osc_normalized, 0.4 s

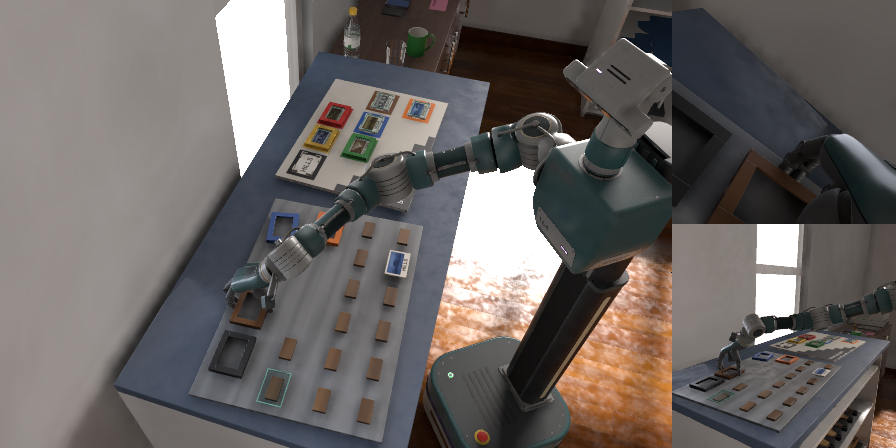R 737 -172 24, -1 0 -100, 85 -53 -1, 71, tips 15 3 125, 24 88 126, 6 88 125, -10 40 61, -20 39 55. Base. Camera 792 577 1144, -22 -62 -75, -95 32 1

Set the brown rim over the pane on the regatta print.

[-0.030, -0.054, 0.160, 0.002, 0.008, 0.026, -0.17, 0.000, 0.000, 0.000, 0.000, 0.000, 0.000, 0.000, 0.000, 0.000, 0.001, 0.002, -0.018, -0.004, 0.002, -0.014, 0.000, 0.000, 0.000]
